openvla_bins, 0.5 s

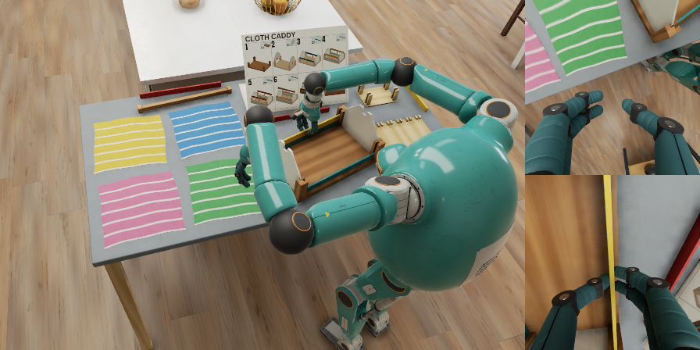R 159 -162 1654, -4 56 83, -55 -70 45, 0, tips 0 -10 144, 12 7 146, -12 7 146. L -20 16 1266, -5 63 77, 99 12 -3, 26, tips 0 22 145, 12 -21 146, -12 -21 147. Base. Camera 2090, 5 -64 -77

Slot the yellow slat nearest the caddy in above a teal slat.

128 129 129 128 128 128 0 128 124 130 128 131 130 128 132 130 128 128 128 128 128 128 53 128 128 128 128 128 128 128 128 128 128 128 128
